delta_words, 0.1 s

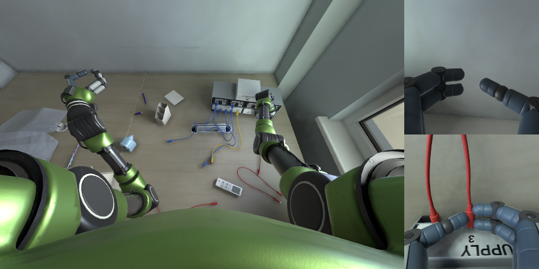R 431 813 574, 1 99 10, -99 0 11, 4, tips 0 -12 129, 12 10 130, -12 9 131. L -422 340 454, 9 -13 99, -99 -11 8, 20, tips 0 19 129, 12 -18 130, -12 -18 130. Base. Head 0 62. Camera 1595, 0 88 47, 100 0 0

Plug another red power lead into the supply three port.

R right 1 up 1 away 8 tipaway 0 close 4t500512492i500488493m500489493 L away 1 tipaway 0t500500500i500500500m500500500 B500500500 E500500
